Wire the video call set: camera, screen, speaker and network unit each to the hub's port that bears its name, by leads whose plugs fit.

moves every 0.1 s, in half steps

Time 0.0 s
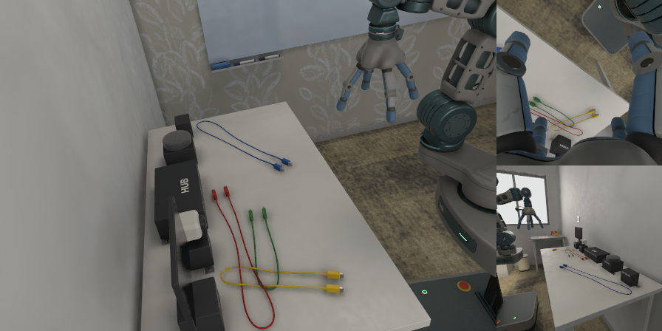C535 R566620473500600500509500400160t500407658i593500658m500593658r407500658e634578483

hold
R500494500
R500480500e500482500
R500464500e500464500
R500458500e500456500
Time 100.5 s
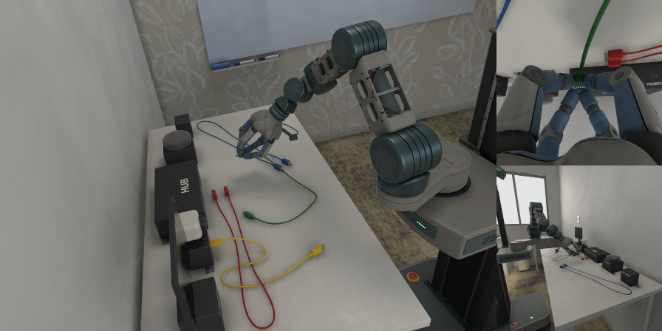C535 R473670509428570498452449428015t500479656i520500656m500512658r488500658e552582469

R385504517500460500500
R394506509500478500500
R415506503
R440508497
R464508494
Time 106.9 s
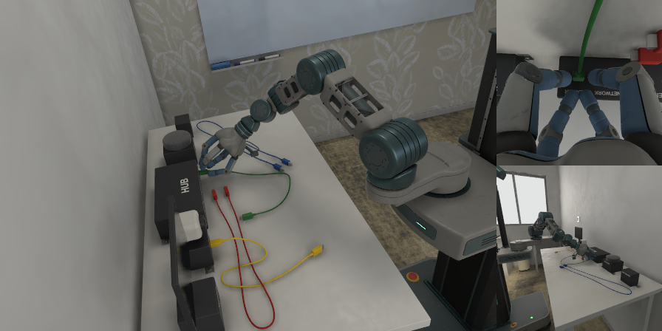C535 R440681509420559485475446420021t500473655i530500656m500513658r487500658e532601484

R503500504t500498501i500500501m500498499r502500499
R500500502t500497501
Rt500498501m500503500r496500499
R500500498
hold
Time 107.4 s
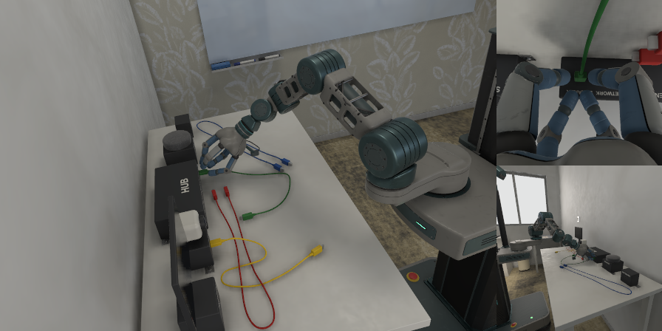C535 R440681509420559485475446420026t500470657i530500657m500515658r485500657e533601484

R500500498
R500500498
hold
hold
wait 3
R504502499499500492500
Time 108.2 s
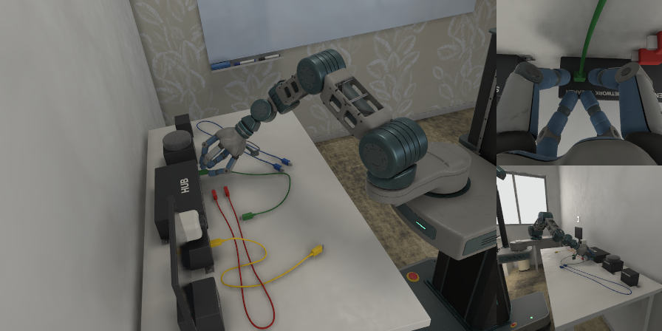C535 R440681509421559485475446420027t500470657i530500657m500516658r484500657e533601484

R510504500499502484500
R514504499500502480500
R514504499501502482500
R519508505500500488500
R524512510
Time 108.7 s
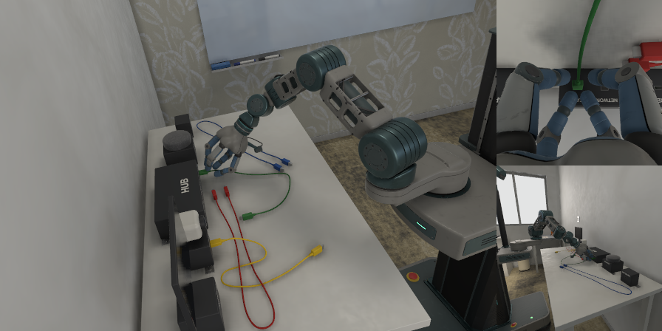C535 R444682509429569486467449420027t500470657i530500657m500516658r484500657e532598482

R520518511
R507524505
R495520497
R489508494
R484500493
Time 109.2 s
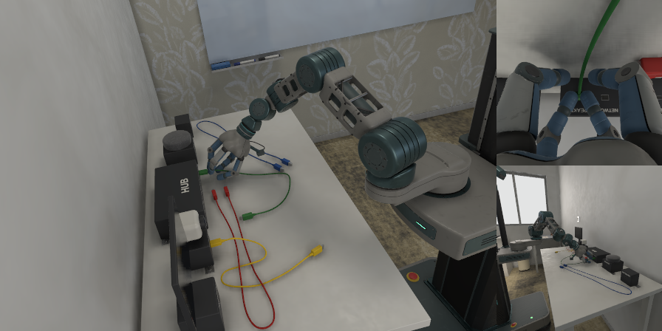C535 R446687510430570485467449420027t500470657i530500657m500516658r484500657e532600484

R481500493
R474500492m500503500r498500501
R470500489m500506501r496500503
R472500489m500510503r493500505
Rm500514506r492500505
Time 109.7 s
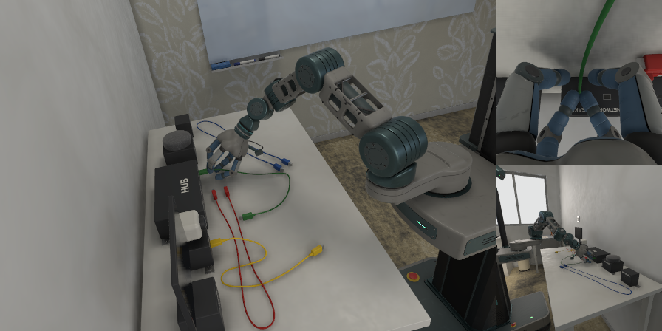C535 R444686510430570486465450421023t500470657i530500657m500512655r488500655e531600484

R472502489m500515506r490500505
Rr488500506
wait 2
R490486490t500503500i497500500m500517503r481500502
R507464493m500520503r478500502
R518428489m500522503r476500502e526462477
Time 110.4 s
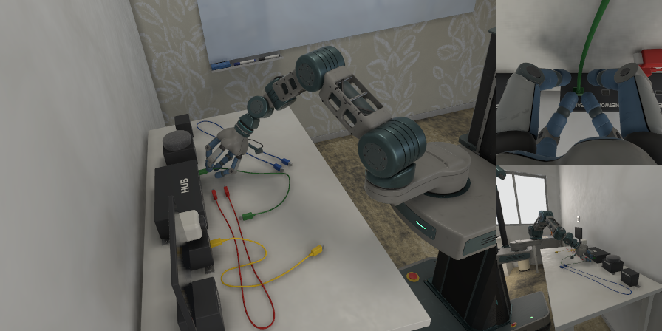C535 R444685510430570486466450421027t500471657i529500657m500517655r484500655e532598482

R534414486500498500500m500508501r491500501e537450467
R544436453500496500500m500499500r502500500e540452450
R551474420500496500500m500495500r506500500
R553496399500494500500
R553500399500492500500
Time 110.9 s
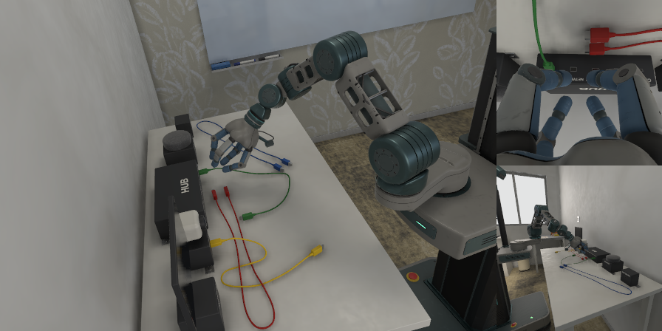C535 R454670497430569484469450419037t500473657i527500657m500529657r471500657e543586468

R553502401500492498500
R555504397498494498500
R554504395500494500500
R551508401500494500500
R542522417500494498500
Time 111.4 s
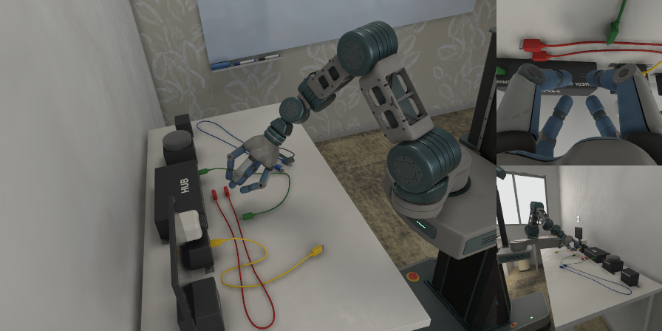C535 R470671467431569480474450418036t500473657i527500657m500528657r473500657e554578452

R530538440
R517540469
R506534489
R500520500
hold
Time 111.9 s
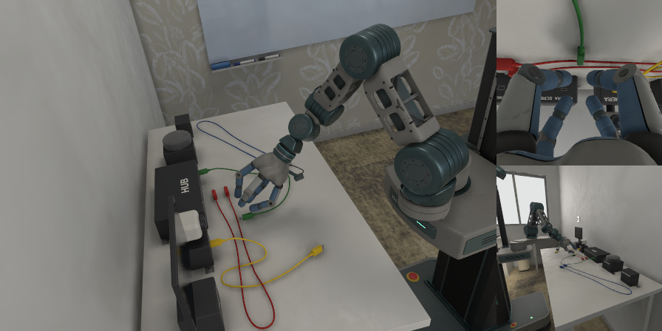C535 R474680459431570479475450417036t500473657i527500657m500528657r473500657e554580451

R500500500
hold
R500502500t500505500i495500500m500494500r505500500
R500504498t500502500i499500499m500498499r501500499
R499508496t500504499i494500498m500493498r506500498
R501510494500502500500t500504500i496500500m500495500r504500500
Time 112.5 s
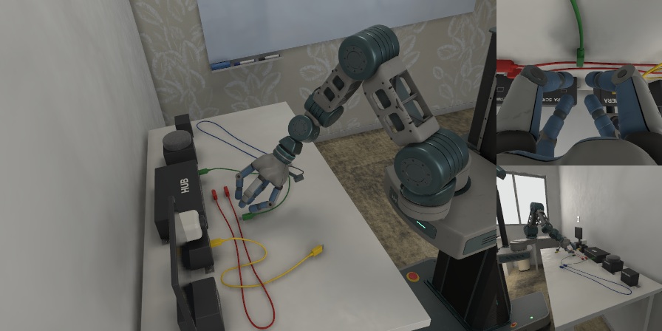C535 R474681458432570478475450417029t500476657i525500657m500524657r476500657e553580451

R501510494i492500501m500497501r508500501
R501508494t500503501i498500501m500497501r502500501
R499508496498502500500t500504500i496500500m500496500r504500500
R499510496t500501499i498500499m500497499r502500499
R499510494t500504498i493500497m500493497r507500497
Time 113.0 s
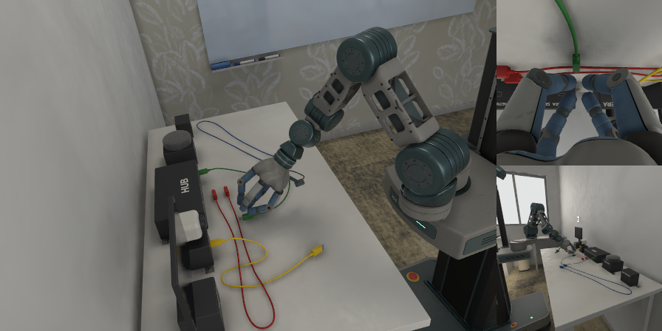C535 R474683457431569479473449418017t500482657i518500657m500518657r482500657e552581451

R499510494t500501500i499500500m500498500r501500500
R499510496500502500500t500504499i496500498m500495498r504500498
R500510498t500505498i493500497m500493497r507500497
R502508500t500500501i501500501m500502501r499500501
R500510500t500499501i501500501m500500501r499500501
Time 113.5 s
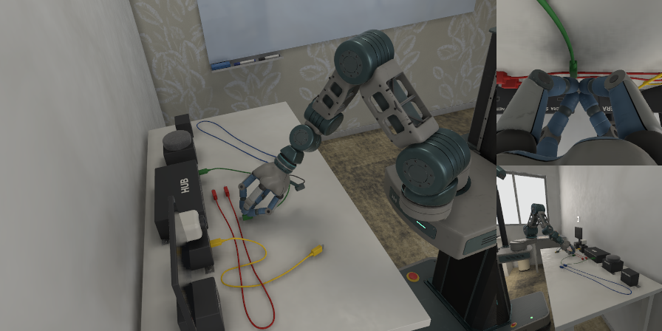C535 R474686456431569480473449419007t500486655i512500654m500512655r488500654e551582452

R500510502t500501500i497500499m500496499r503500499
R497506507t500499500i501500500m500501500r499500500
R498504511t500498502i503500502m500504502r497500502
R496502513t500497502
R496504513t500496503
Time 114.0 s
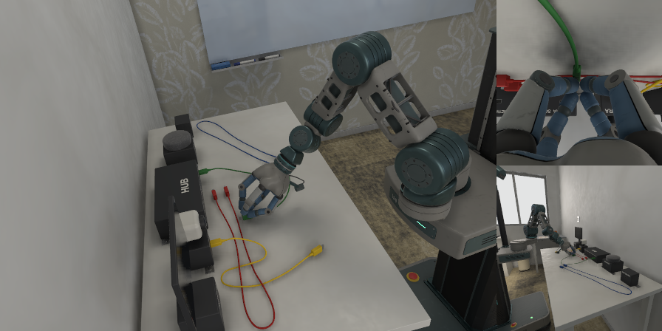C535 R474687457431569479473449419009t500487656i515500656m500515657r485500656e550584454

R495510515t500495503
R495512515
R496512511t500495502
R497506509502500500500t500499500
R500504500515502503500
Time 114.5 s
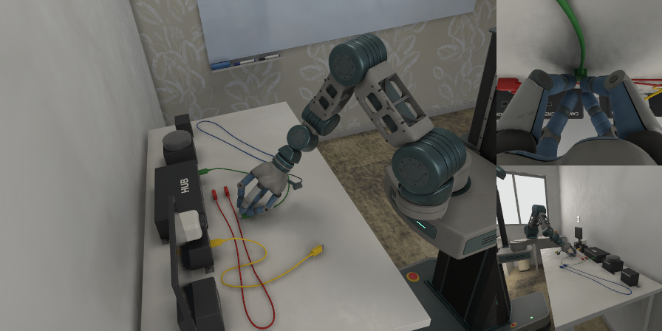C535 R473689461431569480473449418016t500481659i514500656m500516658r484500657e549585456

R501502496530502509500t500502499
R503500491536500510500i504500502
R503500493534500510500i505500502
R501500496521500506500i506500503e511502474
R502502498509500503500i506500503
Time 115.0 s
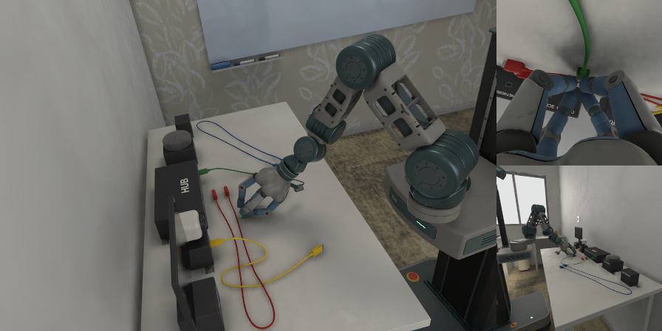C535 R473689460426567497476469408014t500483658i513500656m500516658r484500657e552584448

Ri507500503
R500502500i507500503
Ri508500503
hold
R500504500t500506500i499500502m500495500r505500500
R502508500i498500501
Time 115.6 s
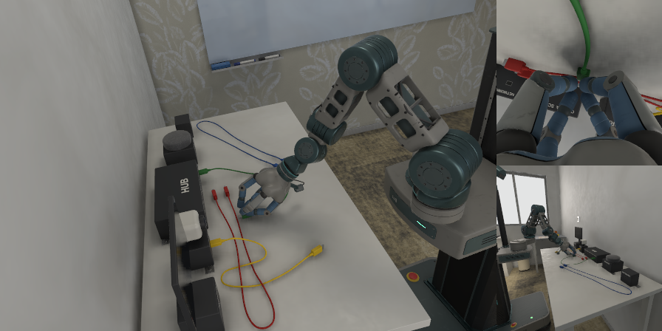C535 R473689460425567498476470408010t500486658i512500656m500515658r485500658e552584447

R502508502498500498500t500506500i497500501m500494500r505500500
R500504502489500496500t500506499i497500501m500494500r505500500
R499504504479500494500t500507499m500493499r506500500
R497504507470500491500i496500501m500493499
R497504507466500490500t500505498i497500499m500493497r505500498
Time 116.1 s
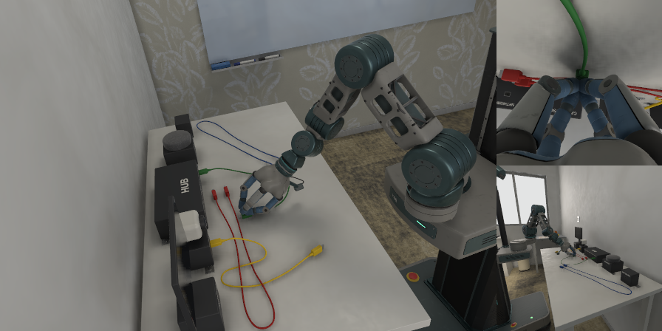C535 R473689461429569487474456414003t500490659i510500659m500512660r489500660e551585452

R497506507463500488500t500509495i491500495m500487493r511500494
R497506505470500491500t500512493i486500492m500482490r516500491
Rt500513494i485500492m500482490r517500491
Rt500512494r516500491
R499504496498498498500
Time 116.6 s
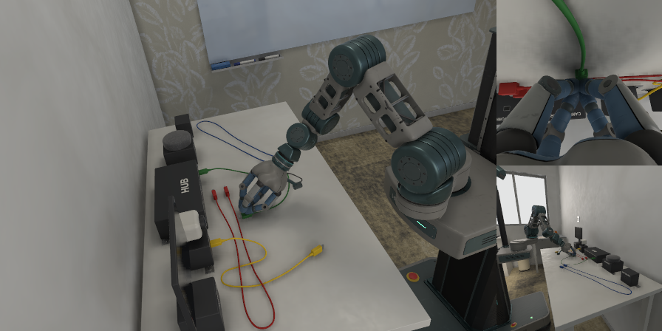C535 R473689462432569476472444422001t500491659i509500658m500511659r490500659e549587458

hold
hold
Rt500509495i489500494m500486493r512500493
R501504496504500501500t500506496i492500495m500490494r509500494
R504500489511498502500t500497498i503500498m500500497r499500497
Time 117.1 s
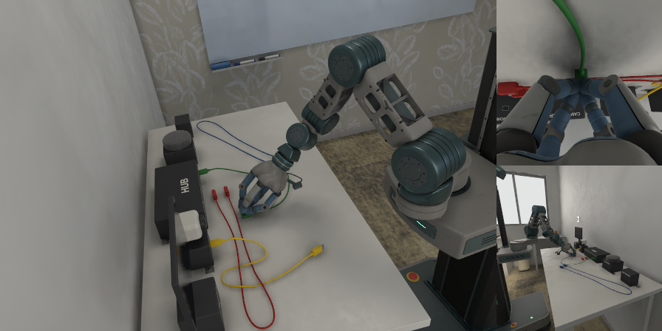C535 R473689462431569477472446421002t500490659i510500658m500511659r489500658e549587458

R503498485519498505500t500486499i514500499m500512498r488500499
R501500484530498509500t500483500i517500500m500515499r484500500
R501500486534500510500t500485500
R502502487536500510500t500488501r492500500
R500504490532502508500t500490501i502500500m500503500
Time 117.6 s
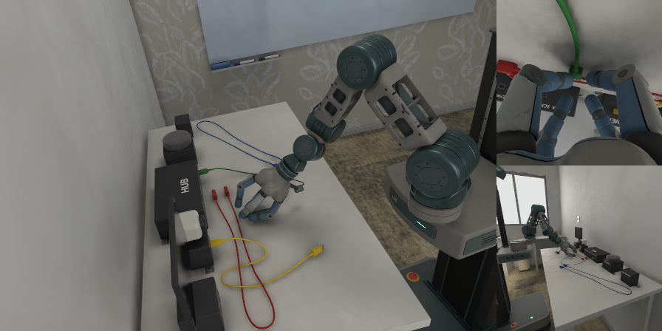C535 R473688458426567494477467408032t500474656i527500657m500526658r474500658e552584448

R501504492526502508500
R499504496t500496502r501500500
R499502506496500499500t500500501i499500500
R498500513485500495500t500504500
R499502514479500494500t500505500
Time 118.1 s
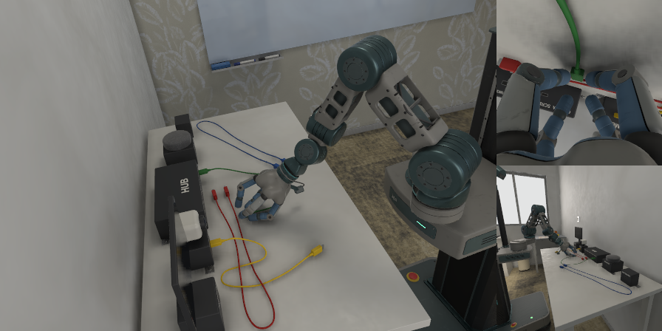C535 R473689459426567496477468408036t500471658i526500657m500526658r474500658e552584447

R498502511474500492500
R498504511470500491500t500502500
R499504508472500491500
R499504506478498492500
R499504504485498497500
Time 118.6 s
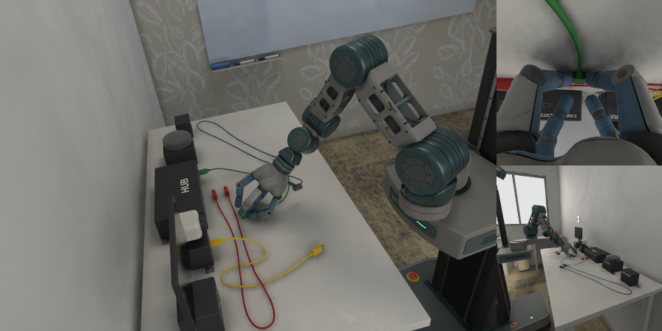C535 R473690461431570480474450417033t500475658i525500657m500526658r474500658e549586455

hold
hold
Ri501500501
hold
Ri501500500m500494500r505500500
hold
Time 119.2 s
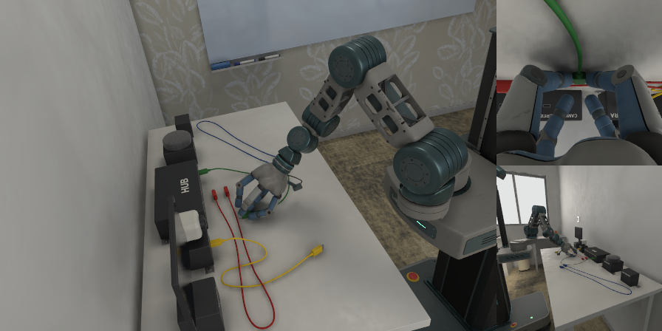C535 R473690461431569478474449418030t500475657i525500657m500524658r476500658e549587457

R500504500r505500500
Rm500494500r505500500
Rm500494500r505500500
Rm500494500r505500500
Rm500494500r505500500
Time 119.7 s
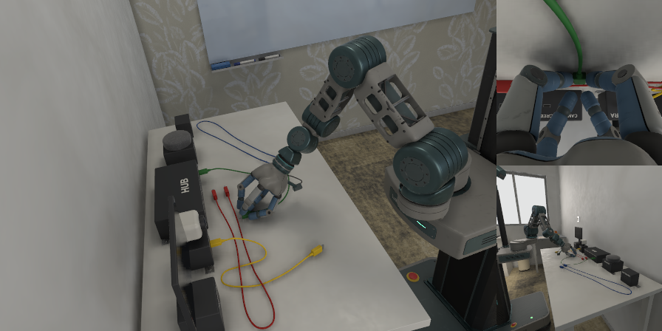C535 R473690461431569479474449418022t500475657i525500657m500516658r483500658e549587457

Rm500494500r505500500
Rm500494500r505500500
Rm500494500r505500500
Rm500494499r506500499
Rr507500499
Rt500506497i491500496m500487492r512500493
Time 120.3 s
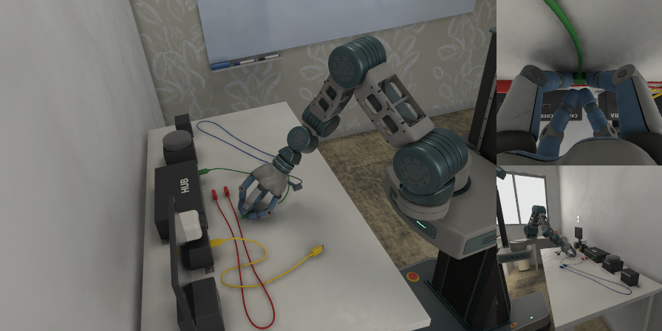C535 R473690461431569479474449418015t500475657i525500657m500510659r488500659e549587457

Rt500521489i470500483m500467475r532500476
Rt500532479i454500465m500453454r546500455
Rt500527483i460500471m500458461r542500462
Rt500520489i467500479m500464471r535500472
R500502500t500514493i475500485m500472479r528500479
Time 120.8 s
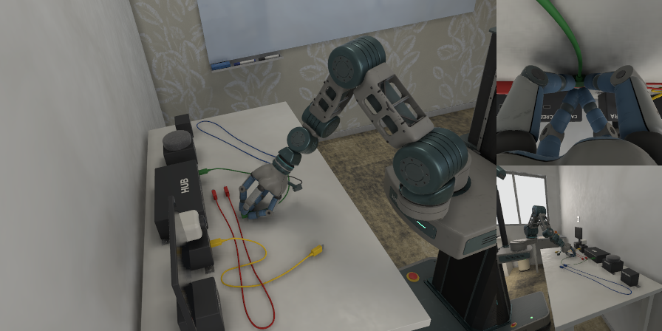C535 R473691461431569479474449418008t500480655i521500656m500507657r491500657e549587457

Rt500513495i477500488m500474482r526500482
R500502500t500513494
hold
R500502500
R500504500t500518490i472500483m500468476r532500476
Rt500522488i467500478m500464470r536500471
Rt500525485i463500473m500460464r540500465
